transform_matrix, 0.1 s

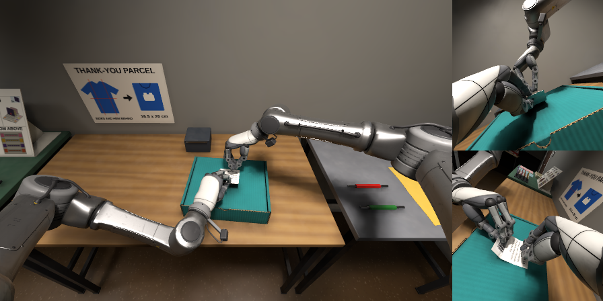R 622 -33 929, -16 7 -98, 26 97 3, 0, tips 18 46 134, 25 57 135, 6 55 134, -11 55 131. L 559 -1 910, 68 -37 -64, -66 9 -75, 0, tips 18 -45 133, 25 -57 135, 7 -57 135, -11 -46 60. Base. Head 0 42. Camera 140 0 1443, 74 0 -67, 0 -100 0
right matrix: -0.953 0.256 -0.163 0.622 0.247 0.966 0.074 -0.033 0.177 0.030 -0.984 0.929; gripper: 0.000; thumb: 0.018 0.046 0.134; index: 0.025 0.057 0.135; middle: 0.006 0.055 0.134; ring: -0.011 0.055 0.131
left matrix: -0.333 -0.656 0.677 0.559 -0.925 0.087 -0.370 -0.001 0.184 -0.749 -0.636 0.910; gripper: 0.000; thumb: 0.018 -0.045 0.133; index: 0.025 -0.057 0.135; middle: 0.007 -0.057 0.135; ring: -0.011 -0.046 0.060
base: 0.000 0.000 0.000
head: -0.002 0.732

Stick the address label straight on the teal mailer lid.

right matrix: -0.953 0.257 -0.161 0.623 0.248 0.966 0.075 -0.026 0.175 0.031 -0.984 0.921; thumb: 0.018 0.049 0.133; index: 0.025 0.055 0.135; ring: -0.011 0.056 0.131
left matrix: -0.333 -0.657 0.677 0.559 -0.925 0.087 -0.370 -0.001 0.184 -0.749 -0.636 0.910; thumb: 0.012 -0.059 0.128; index: 0.024 -0.050 0.131; middle: 0.006 -0.051 0.131; ring: -0.011 -0.045 0.061
